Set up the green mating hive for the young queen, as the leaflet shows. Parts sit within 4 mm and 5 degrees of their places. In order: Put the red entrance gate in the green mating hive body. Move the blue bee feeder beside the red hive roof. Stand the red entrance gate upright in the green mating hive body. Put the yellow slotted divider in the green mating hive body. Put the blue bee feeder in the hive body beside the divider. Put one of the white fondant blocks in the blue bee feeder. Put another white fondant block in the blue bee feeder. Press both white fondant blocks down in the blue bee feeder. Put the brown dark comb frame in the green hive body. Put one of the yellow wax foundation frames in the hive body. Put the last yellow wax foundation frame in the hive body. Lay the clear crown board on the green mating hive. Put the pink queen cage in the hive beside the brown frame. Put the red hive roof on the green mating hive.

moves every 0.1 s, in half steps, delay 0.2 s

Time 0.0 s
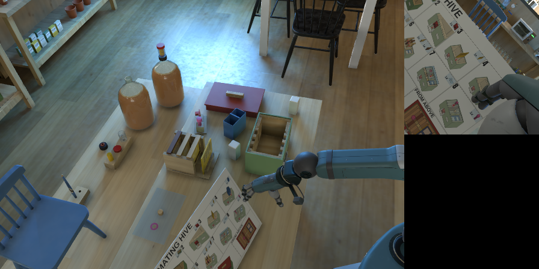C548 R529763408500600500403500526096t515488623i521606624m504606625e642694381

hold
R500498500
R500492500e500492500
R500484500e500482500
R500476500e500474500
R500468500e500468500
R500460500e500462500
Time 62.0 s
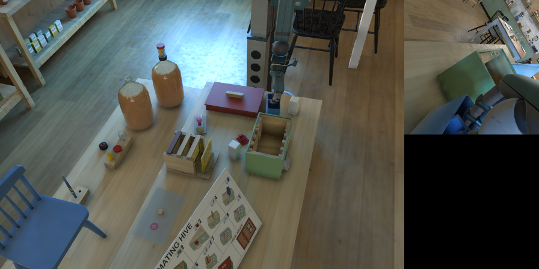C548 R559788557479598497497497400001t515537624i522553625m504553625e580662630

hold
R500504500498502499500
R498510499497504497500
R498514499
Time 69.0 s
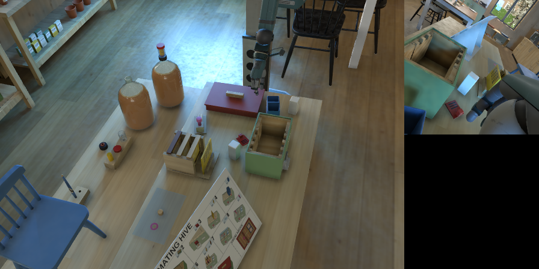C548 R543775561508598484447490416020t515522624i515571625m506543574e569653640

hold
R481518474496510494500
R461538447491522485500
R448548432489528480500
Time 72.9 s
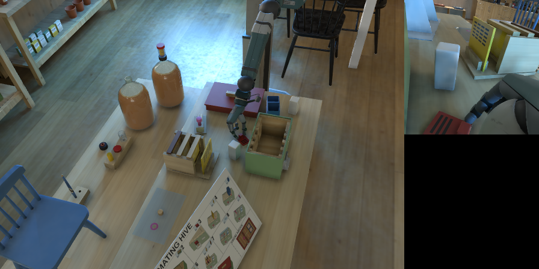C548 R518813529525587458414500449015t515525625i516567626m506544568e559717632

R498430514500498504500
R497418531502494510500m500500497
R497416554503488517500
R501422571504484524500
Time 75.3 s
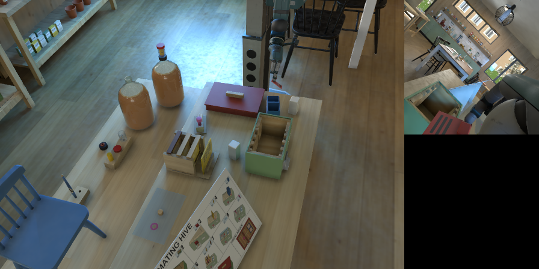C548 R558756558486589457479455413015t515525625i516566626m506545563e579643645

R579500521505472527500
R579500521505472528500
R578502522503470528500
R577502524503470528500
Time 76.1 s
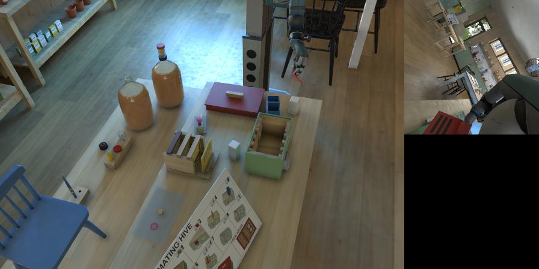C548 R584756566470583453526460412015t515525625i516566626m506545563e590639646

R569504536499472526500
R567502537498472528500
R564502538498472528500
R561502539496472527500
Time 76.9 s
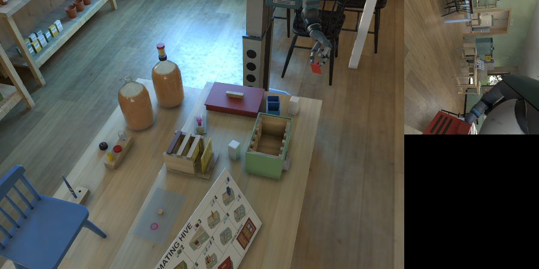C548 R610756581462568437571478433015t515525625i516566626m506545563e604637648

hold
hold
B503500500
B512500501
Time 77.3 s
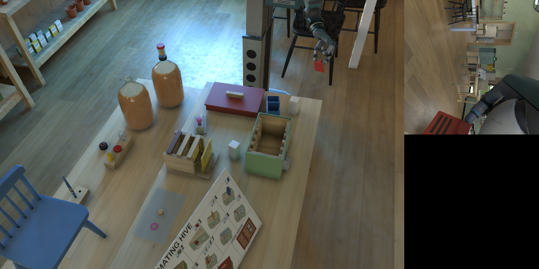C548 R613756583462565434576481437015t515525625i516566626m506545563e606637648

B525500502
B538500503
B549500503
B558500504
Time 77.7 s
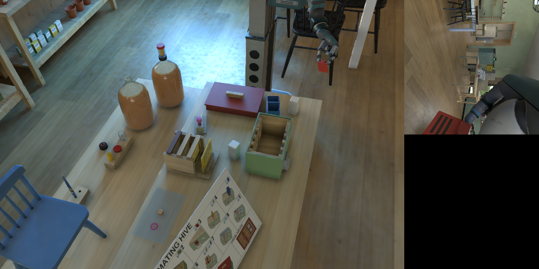C548 R619756581463566434576480438015t515525625i516566626m506545563e611637647

B564500504
B567500505
B566500504
B563500504
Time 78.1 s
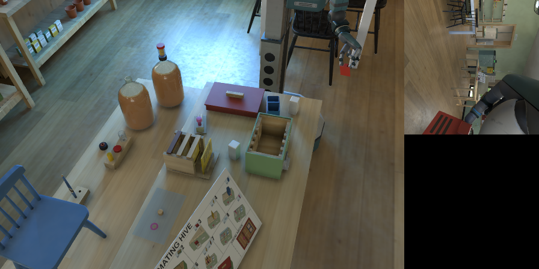C548 R643756571463566434576480438015t515525625i516566626m506545563e632637638

B556500503
B548500503
B536500503
B524500502
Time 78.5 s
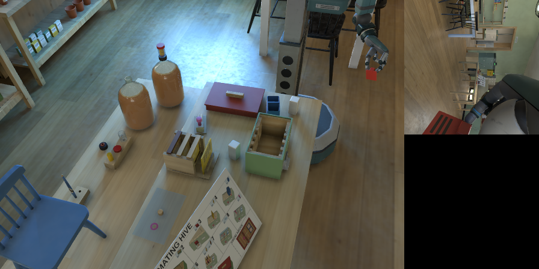C548 R667756562464566434577481439015t515525625i516566626m506545563e657637628

hold
B505500496
B507500489
B514500480
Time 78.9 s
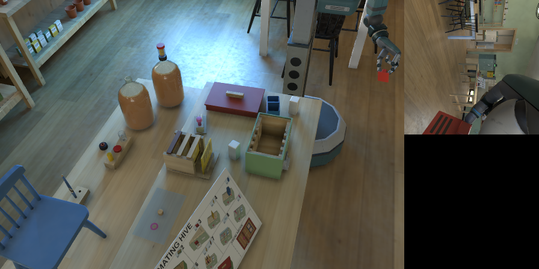C548 R676756559464566434577481439015t515525625i516566626m506545563e667637624

B520500473
B526499467
R497500501 B531499460
B537499454
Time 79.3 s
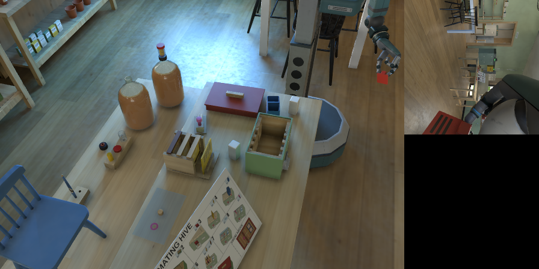C548 R674756555460566436573481435015t515525625i516566626m506545563e669637621

B542498448
R501500498 B547498441
B551497436
R498500499500500500500 B555497432
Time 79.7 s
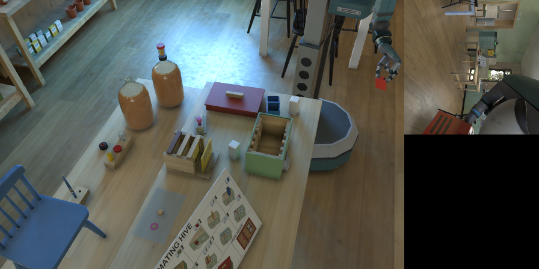C548 R669756545452565442564481425015t515525625i516566626m506545563e673637612

B559496426
B562496423
B565495419
R498500499 B567495417
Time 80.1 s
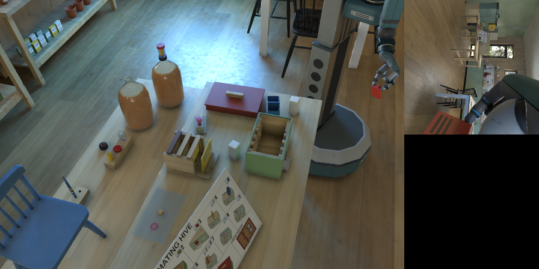C548 R660756532441565453547480414015t515525625i516566626m506545563e678637597

B569494414
B569494414
B571494412
R498502499 B571494414
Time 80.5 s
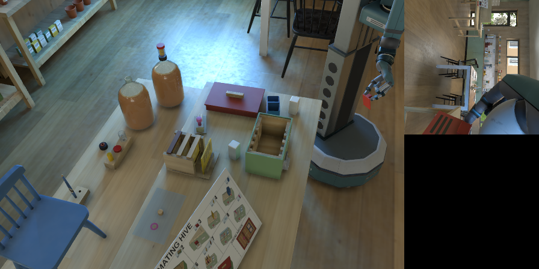C548 R646756519431565469525481405015t515525625i516566626m506545563e679637578

B571494412
B569494414
B568494416
B566494419
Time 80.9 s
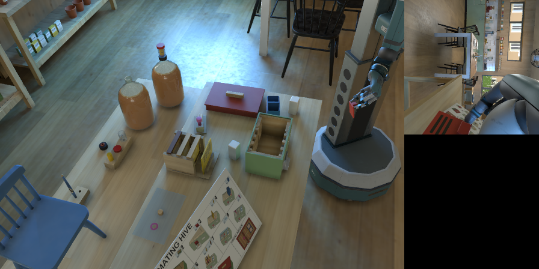C548 R629756509425565487500481402015t515525625i516566626m506545563e676637558

B564495421
B561495426
B558495429
B554496433
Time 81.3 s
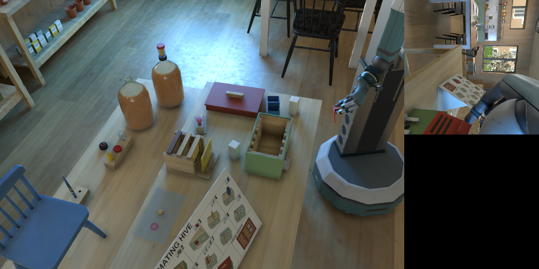C548 R611756504425565505477481405015t515525625i516566626m506545563e668637540

B550496440
B546497445
B541497451
R500498500 B536498458
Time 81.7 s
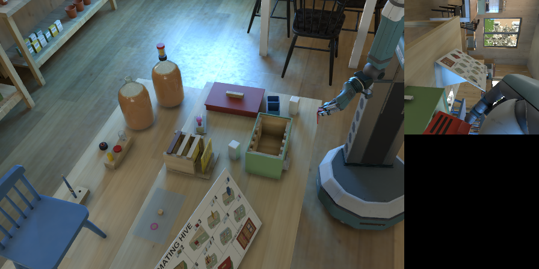C548 R596756503427565520459481411015t515525625i516566626m506545563e658637528

B530498465
B524498474
R502500501 B518499480
B513499488
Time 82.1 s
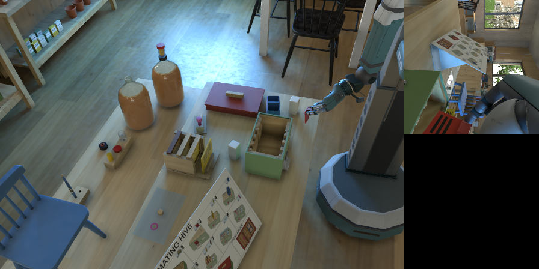C548 R586756504430565529448481417015t515525625i516566626m506545563e650637520

B507499493
R500500500
hold
hold
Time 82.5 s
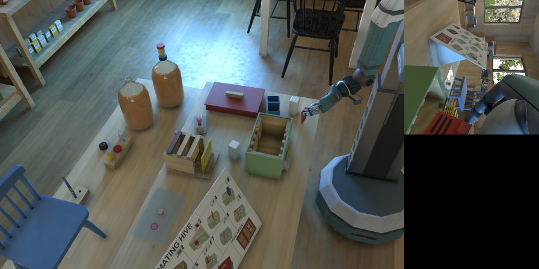C548 R583756503431565531445481418015t515525625i516566626m506545563e647637517

hold
hold
hold
hold
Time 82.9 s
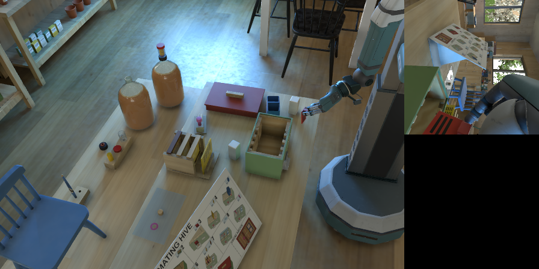C548 R583756504431566531445481419015t515525625i516566626m506545563e647637517

hold
hold
R486532474509490504500 B500500500
R473562448519480507500
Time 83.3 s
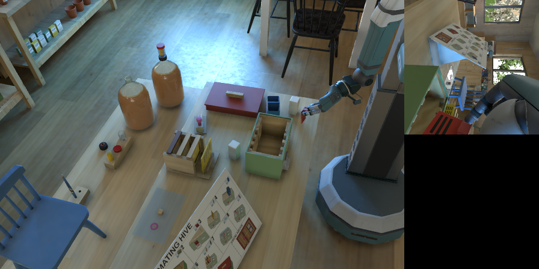C548 R583756504431566531445481419015t515525625i516566626m506545563e647637517

R465580431523476508500
R468578430523476508500
R472576432520478509500
R474576437518480508500
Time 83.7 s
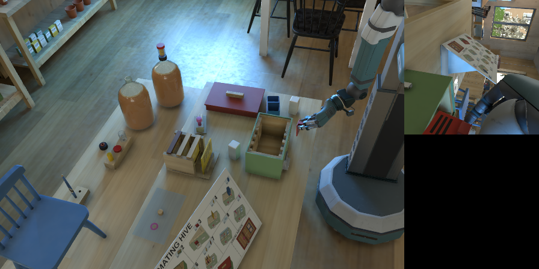C548 R577768494424558529457489410015t515525625i516566626m506545563e640647511

R472570454515486507500
R472560474509492504500
R480542491504498502500
R487526499
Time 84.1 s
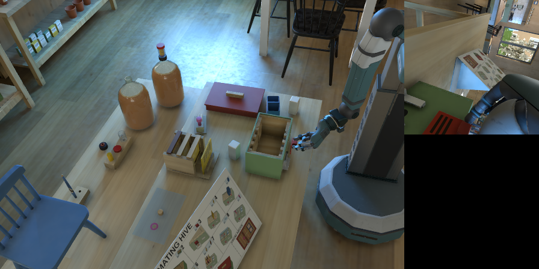C548 R571783483418551527468498405015t515525625i516566626m506545563e632664503

R494512499
hold
R500500500
hold
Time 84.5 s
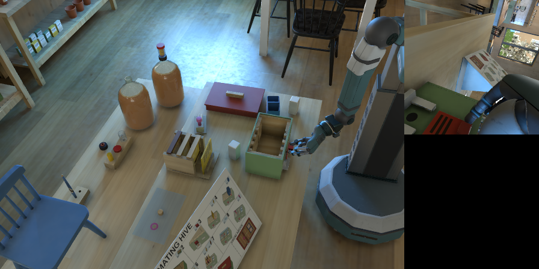C548 R568788483418550527468499405015t515525625i516566626m506545563e630671502

hold
R496504500499500502500
R493508501
R492512503499502502500
R497512503
R499514502
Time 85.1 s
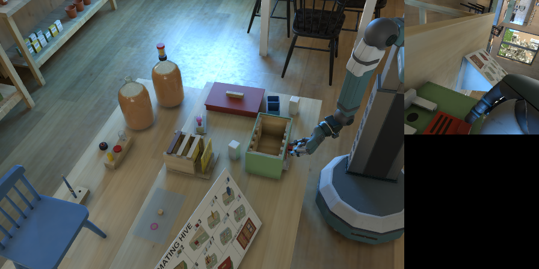C548 R567789483417549527468498405015t515525625i516566626m506545563e629672502

R500512500
R500512500
R500510500
hold
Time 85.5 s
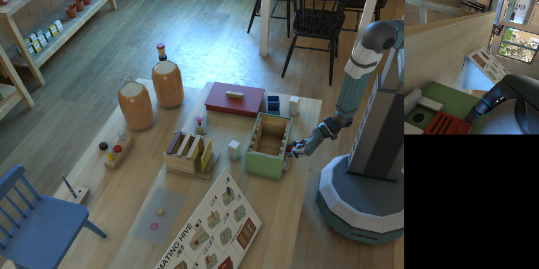C548 R567791484417549527468498405015t515525625i516566626m506545563e629675502

hold
R501500498
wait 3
R500510500
R500522500
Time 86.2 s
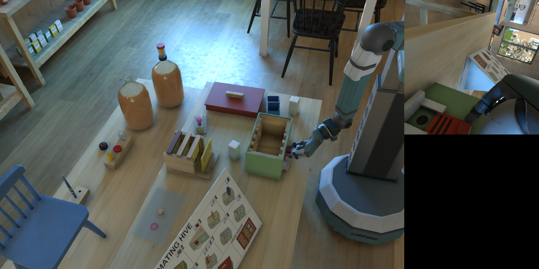C548 R567793483417549527468498405015t515525625i516566626m506545563e628676502

R500530500
R500532500
R500528500
R500520500
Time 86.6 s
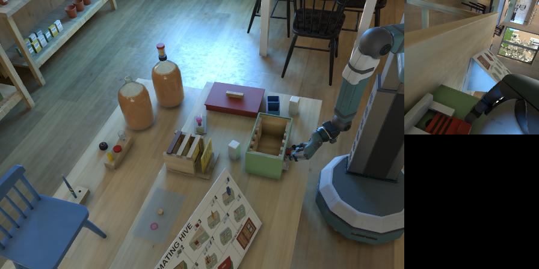C548 R567797483417549527468498405015t515525625i516566626m506545563e627680501

hold
hold
R501500498
hold
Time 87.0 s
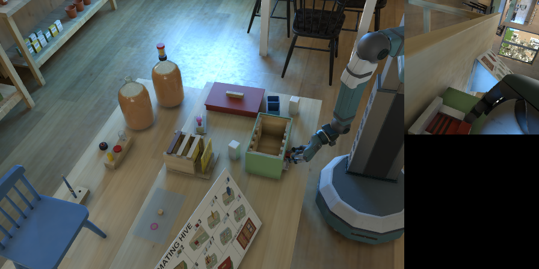C548 R567801484417549527468498405015t515525625i516566626m506545563e627684501

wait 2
Rt501513497i501489497m500500501
Rt501506498i500495498m500499505
Rt500499499i499503499m500499509
Rt500496500i499505500m500501508
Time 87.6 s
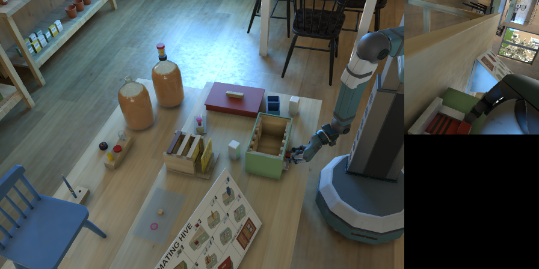C548 R567801483417549527468498405015t515525625i516566626m506545563e627684501

Rt500496500i499505500m500500507
Rm500499503
R503496499t500499500i500501500m500500502
R505490498m500500501
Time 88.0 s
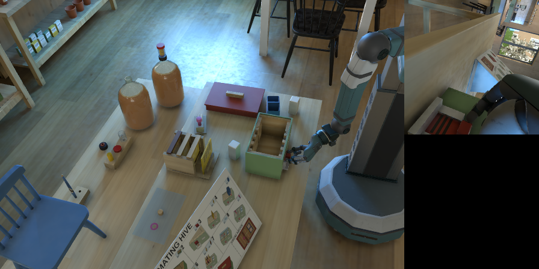C548 R567801483417549527468498405020t515523624i515571625m506544572e627684501

R510480498500500500500
R515472496500498500500
R520460494
R527446493500496500500
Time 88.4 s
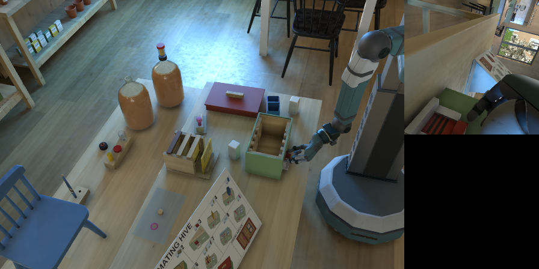C548 R568799483417549527468498405021t515522624i515572625m506543574e627682501

R525450494
R513472495
hold
hold
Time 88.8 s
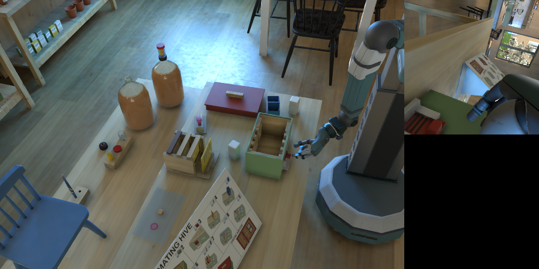C548 R573789482417549525470498405021t515522624i515572625m506543574e630672500

hold
Rt500499501i500501501m500500501
Rt500492502i501510502m499501512
R500500500t500480502i502518502m498510532
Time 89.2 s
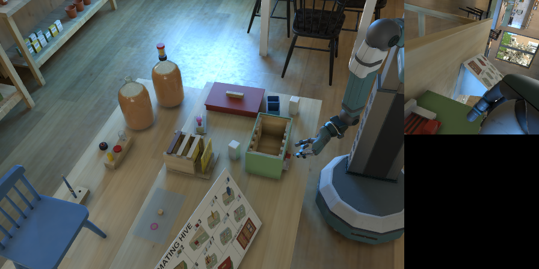C548 R573788481417550525470498404021t515522624i515572625m506543574e630671500

Rt500473499i504526499m497538547
Rt501474497i503520498m498559538
Ri504515497m500553519
Rt500492498m501526502
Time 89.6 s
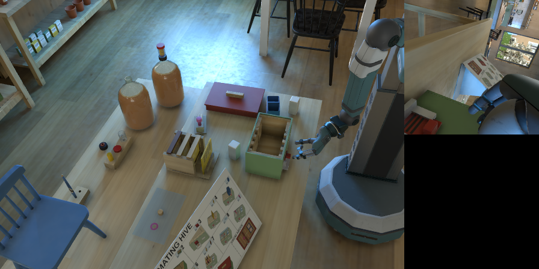C548 R573788481417550525470498404053t515504626i517591627m505553607e630671500

Rm501511499
Rm500504499
hold
R500474500t500511501i500488501m500489500
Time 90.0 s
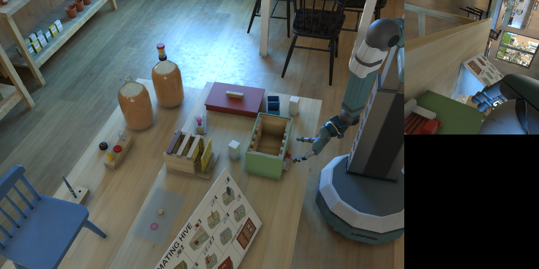C548 R573788481417550525470498404096t515488623i521605624m504603625e630671500

R498430499498500499500m500488500
R490400498492504494500t500514501i500487500m500488500
R478400494484510486500t500512500i500490500m500488500
R465426490478514481500t500513500i500488500m500488500
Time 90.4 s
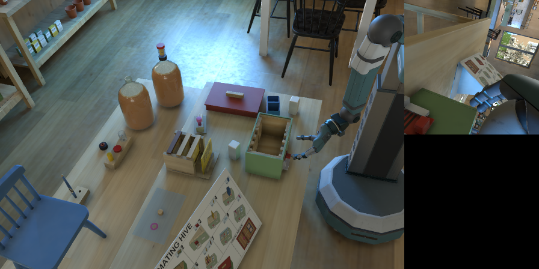C548 R573782481417550525470497405085t515496624i521595626m504597625e633665501

R459460488475516478500t500512500i500488500m500488500
R457484487476518476500t500512500i500489500m500488500
R457494487474520475500t500510500i500488500m500488500
R457496487473520477500t500509500i500489500m500488500
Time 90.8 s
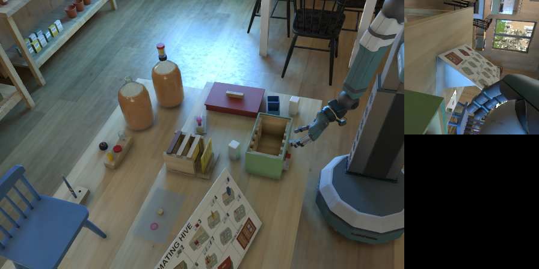C548 R567767479426563524461489409057t515511624i521582626m504583625e640650505

R457496487475520478500t500509500i500494500m500495500
R457496487475522478500t500503500i500496500m500495500
R457496487475522478500t500503500
R457498487475522478500i500497499
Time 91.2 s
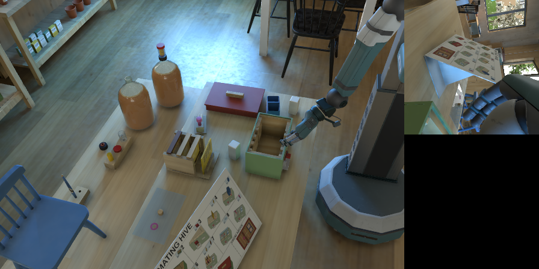C548 R559767477441578521446481418032t515522625i521569626m504570625e639650506

R457498487475524478500t501507499i500495499m500497499
R457498487476524480500t500502500i501500500m499500500
R459496488476524480500
R458498490476524480500m500501500
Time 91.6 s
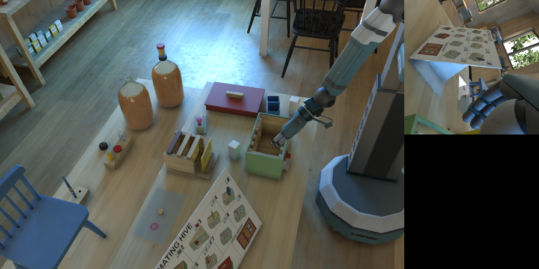C548 R551767474458590514430478432025t515526624i521565625m504567625e638652507

R457498489478526481500
R457498489479526479500
R458498490479526479500
R458498490478526481500
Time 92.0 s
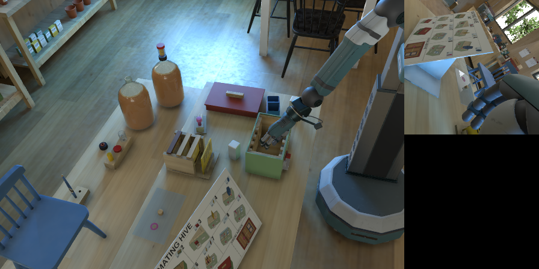C548 R542767471473596505416479450025t515527625i522567625m504567625e635657507

R458498490478528481500
R458500490478528481500
R458500490480528482500
R458500492480528482500
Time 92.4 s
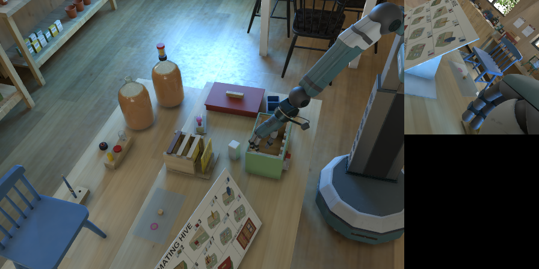C548 R534767468488599493406486470025t515526625i522567625m504567625e631663507

R458500492482530483500
R468500494484524486500
hold
R496498498
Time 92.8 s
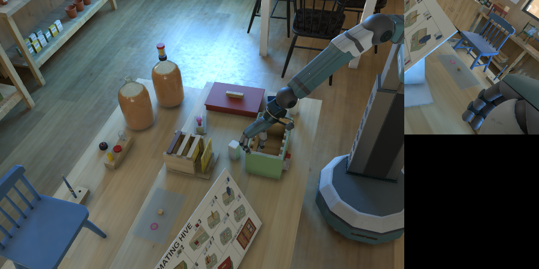C548 R526767466499598480400497491025t515526625i522567625m504567625e627672507

hold
R500500500
B503500497
B513500488
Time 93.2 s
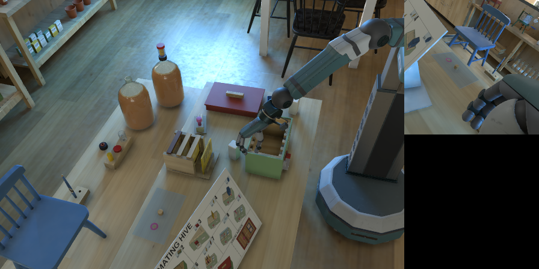C548 R524766465501597477400500497025t515526625i522567625m504567625e627675507

B527499474
R497502497 B541499461
R497504497 B551498452
R497502501 B559497444
